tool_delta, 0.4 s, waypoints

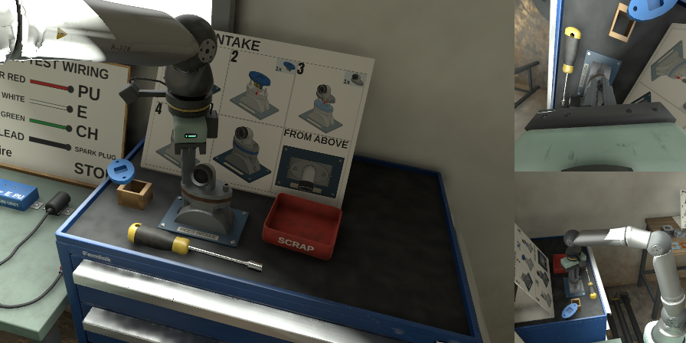R -73 422 588, 0 100 -1, -18 1 98, 9. Camera 522, 6 57 82, 99 -11 0

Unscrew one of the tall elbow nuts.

R500501498499500515515
